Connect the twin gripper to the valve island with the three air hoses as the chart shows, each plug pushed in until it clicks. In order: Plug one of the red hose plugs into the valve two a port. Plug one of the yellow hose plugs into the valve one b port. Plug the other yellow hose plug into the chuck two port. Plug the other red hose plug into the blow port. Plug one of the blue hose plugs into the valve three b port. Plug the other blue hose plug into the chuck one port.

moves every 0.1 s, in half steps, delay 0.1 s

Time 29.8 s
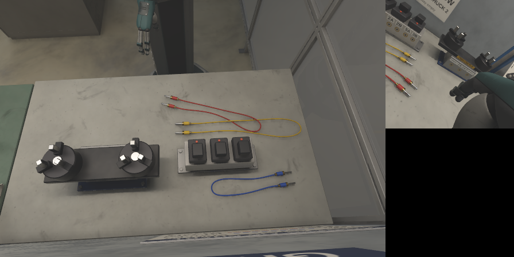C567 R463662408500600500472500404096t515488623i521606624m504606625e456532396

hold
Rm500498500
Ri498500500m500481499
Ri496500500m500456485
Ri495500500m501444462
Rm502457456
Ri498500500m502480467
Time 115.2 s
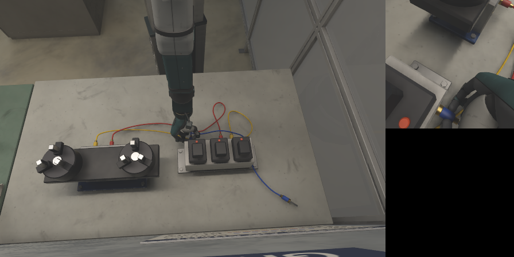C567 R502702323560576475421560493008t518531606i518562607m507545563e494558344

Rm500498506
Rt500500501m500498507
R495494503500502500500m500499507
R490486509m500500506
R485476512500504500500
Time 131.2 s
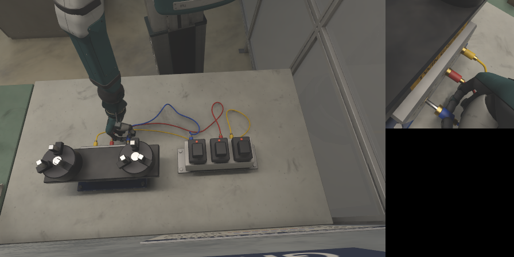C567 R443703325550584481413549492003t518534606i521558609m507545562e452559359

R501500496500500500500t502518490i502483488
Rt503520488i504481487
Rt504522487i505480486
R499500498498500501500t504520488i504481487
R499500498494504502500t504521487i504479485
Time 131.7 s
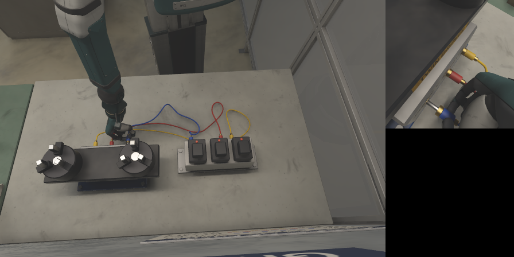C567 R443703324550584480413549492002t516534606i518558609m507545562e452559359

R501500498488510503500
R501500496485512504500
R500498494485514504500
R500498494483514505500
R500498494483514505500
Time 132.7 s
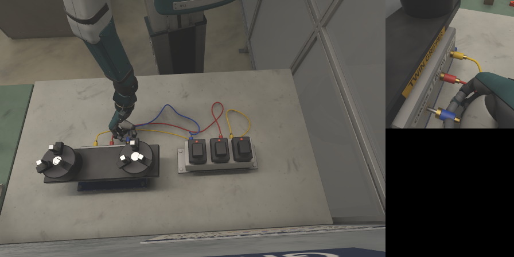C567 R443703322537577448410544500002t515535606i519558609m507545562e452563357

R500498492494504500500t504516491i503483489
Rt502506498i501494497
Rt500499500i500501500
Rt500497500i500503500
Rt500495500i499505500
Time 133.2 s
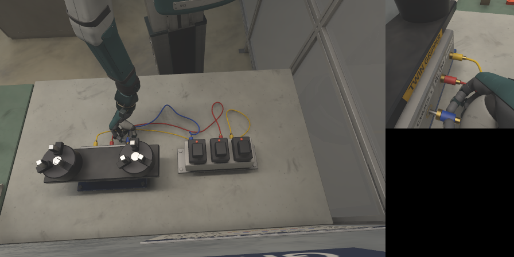C567 R442702321536575444410544501003t514534606i519559610m507545562e453564357

hold
Ri500503500
Rt502501500i500503499m500499505
R501502504i500502498m500499506
R500502515499500502500t502501500i499502498m500500506
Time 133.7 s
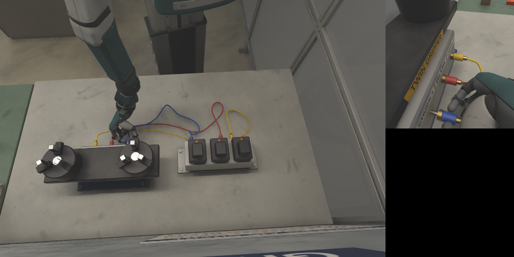C567 R443702321536575444410544501009t515530606i518563609m507545565e453564357

R499502529498498507500t502500500m500500506
R501502535498496507500m500500505
R502502531498496507500i499500500m500499505
R501502518
R500500506i500499500
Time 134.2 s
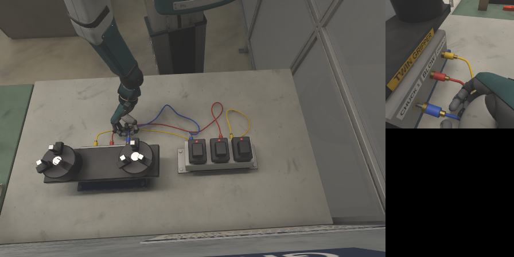C567 R443703328533576443408539497009t518531606i518564607m507544573e450566357

hold
Rt500505500i500496500
hold
Rt500504500i501496500
Ri501496500
Rt500501500i501496500
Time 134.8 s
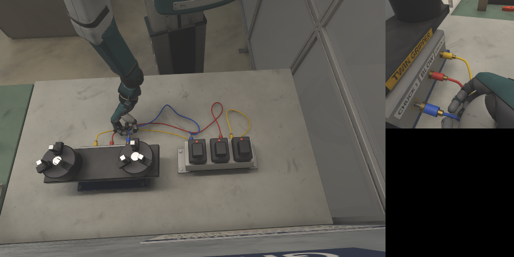C567 R442703328533576443408539498002t518535606i518561607m507544574e450566358

Rt500501500i500496500
Rt500496500i500496500
Rt500496500i500496500
Ri500496500
Ri501496500
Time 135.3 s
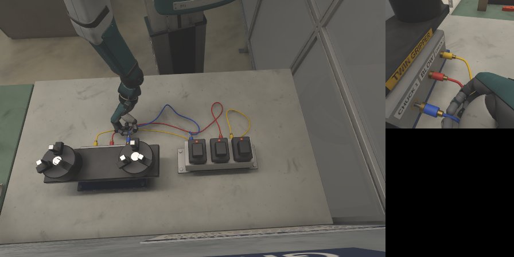C567 R442703328533575443408539498001t518533606i519555608m507544574e450566358

Ri501495500
Ri501495499
R500500500i500495499
Rt500503499i500498498
Rt501510496i502492494m500500498
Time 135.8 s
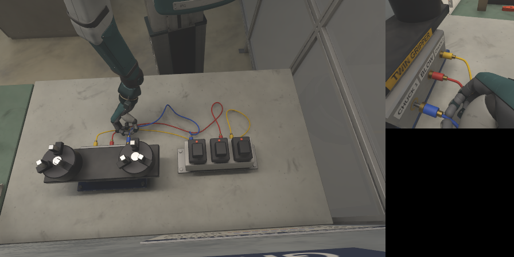C567 R442703328533575443408539498000t518532606i519551608m507544574e450566358

Rt500505500i500500499m499500500
Rt500502501
Rt501507497i502492496m500500499
Rt502514492i503484490m500500497
Rt503519487i505480484
Rt503520487i505481485m500500497
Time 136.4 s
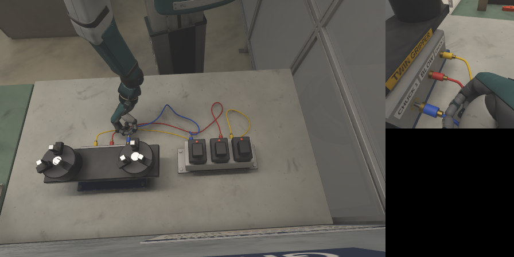C567 R442703328533575443408539498000t517537606i519550607m506544571e450566358

R501500496m500500497
R501500489m500500497
R500498485m500500497
R499498482499500498500i504481485m500500497
R498500476m500500497
R498500469m500500497
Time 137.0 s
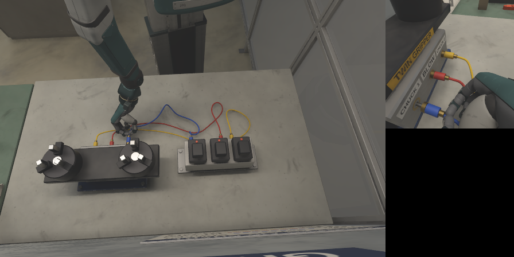C567 R443703328534575443408540498000t517538605i519550607m506544567e451566357

R497498466500498500500m500500497
R496498460i504480487m500501498
R495498458t503518489
R495498458t503517490m500501499
hold
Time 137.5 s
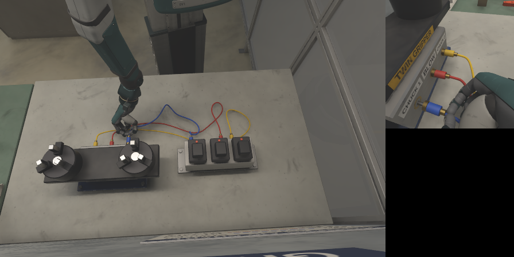C567 R444703327535575444409542499000t517540604i519553605m506545563e452566357

hold
R504504493502500499500 B500500500
hold
hold
R497500490501496502500
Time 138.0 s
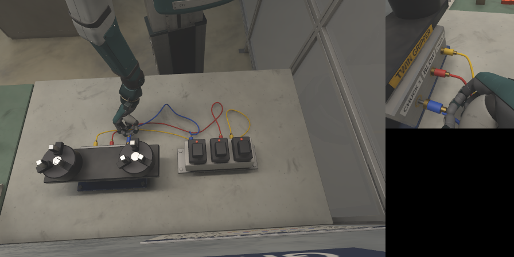C567 R445703327535574443410543501000t517540604i519553606m506545562e452566357

Rt503517489
hold
R497502490t503516490i504480488m500500501
R494502493499496504500t502508495i502490494m500500503
R492502494500496506500t501496501i499505500m500499508
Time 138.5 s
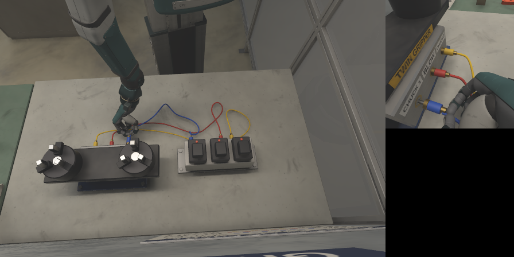C567 R444703327535575443409543500000t517540605i519552606m506545563e452565357

R490502494499496504500t500490502i498513501m500499506
R491500496499496504500t500488502i498514501
R491500498t500490502i498512502m500500502
Rt500496500m500500505
R499500502500500500500t500500499
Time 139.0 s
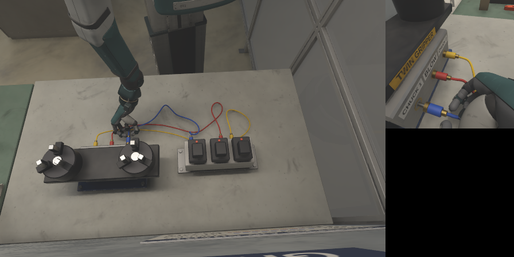C567 R443703327534575444408539497012t517529607i517566607m507544570e451566357

Rt500501500
hold
Ri500499500
R499498498
R499498490t500506497i501493497m500500499
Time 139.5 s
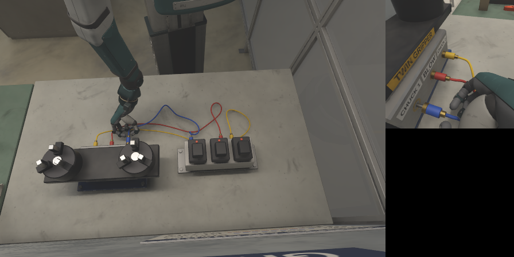C567 R442703327533575444408539497012t518529607i517568608m507544574e450566357

R501498487499500498500t500501499i500498499m499500500
Rt501508497i502492497m500500498
R501500498t500498501i500500501m500500501
Rt501505498i501494498m500500498
Rt500495502i500497502m500500501
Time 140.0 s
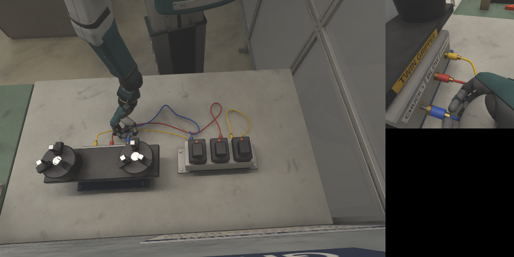C567 R442703325534575443408540497004t518534604i519561606m506544573e451566357

Rm500500501
Ri500497502
R500500500i500496501
Ri500495500
Rt500506498i501495497m500500499
